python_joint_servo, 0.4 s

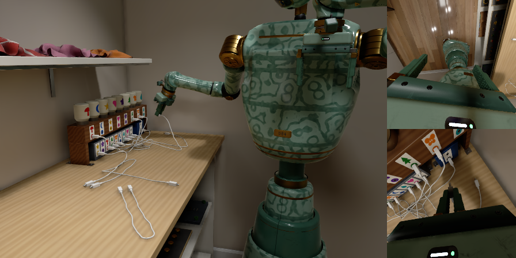R joints -49 18 82 105 69 -93 61, -51 -725 140, 0 -49 -87, -100 2 -1, 11. L joints 117 42 -87 133 -101 112 -125, 294 141 358, 0 0 -100, 0 -100 0, 110. Torso joints 406. Base. Camera 1132 300 412, -81 -55 -22, -56 83 0
right.servo_j([-0.848, 0.322, 1.438, 1.833, 1.205, -1.628, 1.064])
right.gripper.move(0.011)
left.servo_j([2.042, 0.735, -1.517, 2.320, -1.771, 1.953, -2.177])
left.gripper.move(0.110)
torso.move(0.406)
base.move(0.000, 0.000, 0.000)

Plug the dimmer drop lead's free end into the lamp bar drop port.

right.servo_j([-0.854, 0.497, 1.559, 1.339, 1.357, -1.405, 0.391])
right.gripper.move(0.000)
left.servo_j([2.041, 0.734, -1.519, 2.320, -1.773, 1.953, -2.177])
